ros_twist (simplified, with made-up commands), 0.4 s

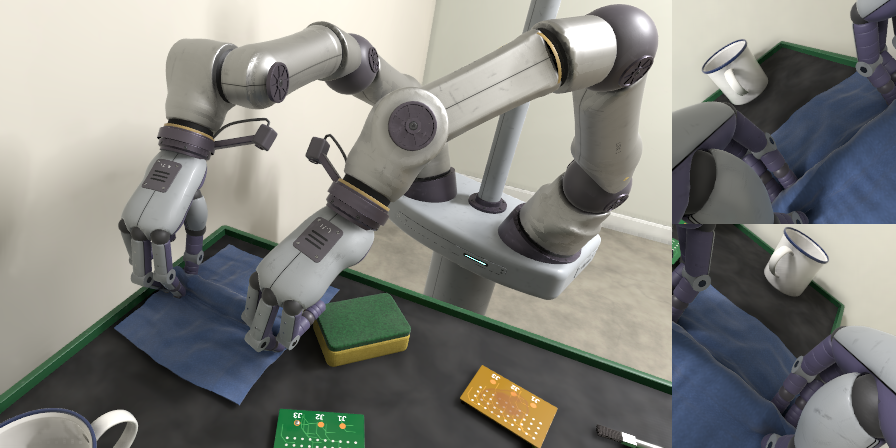R 728 -32 977, -1 4 -100, 91 40 1, 14, tips 17 36 137, 24 68 137, 5 65 137, -11 30 89. L 688 113 977, 4 -12 -99, -99 -10 -3, 16, tips 17 -34 137, 24 -67 138, 6 -67 137, -11 -31 88. Camera 912 392 1354, -61 -57 -55, -71 70 7

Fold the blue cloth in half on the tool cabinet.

right_twist: {linear: {x: 0.000, y: 0.000, z: 0.000}, angular: {x: 0.00, y: 0.00, z: 0.00}}
right_gripper: {position: 0.001}
right_thumb: {thumb_x: 0.000, thumb_y: 0.013, thumb_z: 0.000}
right_index: {index_x: -0.001, index_y: -0.011, index_z: 0.003}
right_middle: {middle_x: 0.000, middle_y: -0.012, middle_z: 0.002}
right_ring: {ring_x: 0.000, ring_y: 0.000, ring_z: 0.000}
left_twist: {linear: {x: 0.000, y: 0.000, z: 0.000}, angular: {x: 0.00, y: 0.00, z: 0.00}}
left_gripper: {position: 0.005}
left_thumb: {thumb_x: 0.002, thumb_y: -0.011, thumb_z: 0.000}
left_index: {index_x: -0.001, index_y: 0.012, index_z: 0.000}
left_middle: {middle_x: 0.000, middle_y: 0.012, middle_z: 0.002}
left_ring: {ring_x: 0.000, ring_y: 0.000, ring_z: 0.000}
